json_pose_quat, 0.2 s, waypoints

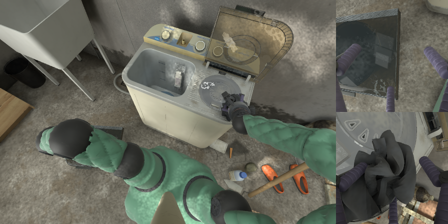R 490 -138 787, 73 2 -68, 68 2 73, 93. L 84 450 415, 44 43 -79, 70 -71 0, 102. Camera 26 26 1458, 39 17 -91, 41 -91 0
{"right": {"position": [0.490, -0.138, 0.787], "rotation": [0.279, 0.640, 0.656, 0.286], "gripper": 0.093}, "left": {"position": [0.084, 0.450, 0.415], "rotation": [0.125, -0.874, -0.360, -0.301], "gripper": 0.102}}

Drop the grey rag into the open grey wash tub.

{"right": {"position": [0.490, -0.138, 0.784], "rotation": [0.279, 0.640, 0.657, 0.285], "gripper": 0.059}}
